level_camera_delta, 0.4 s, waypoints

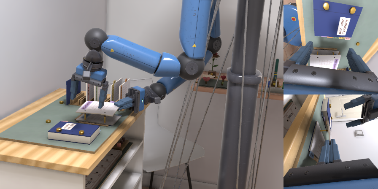R -70 490 1543, -70 9 -70, 1 -99 -14, 4. L -171 420 1378, -14 97 19, -95 -19 25, 94. Base. Camera 1412, 1 27 96, 100 -4 0

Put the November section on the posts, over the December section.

R500509500500500500496 L500500500 B500500500
